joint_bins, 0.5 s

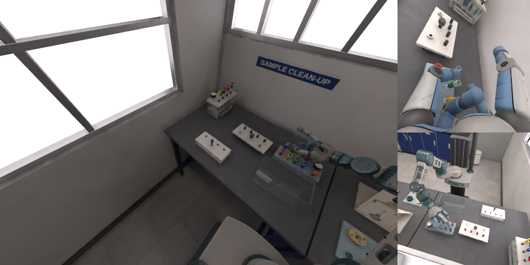R joints 47 -42 42 97 -49 6 47, 688 86 130, 42 72 -56, 86 -51 0, 29, tips 0 -24 157, 94 0 158, 0 24 158, 24 0 98. Torso joints 584. Base. Camera -2 215 733, 49 44 -76, 67 -74 0

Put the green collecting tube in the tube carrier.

127 129 141 128 130 119 117 47 128 128 128 128 128 128 128 128 128 128 128 128 128 128 128 128
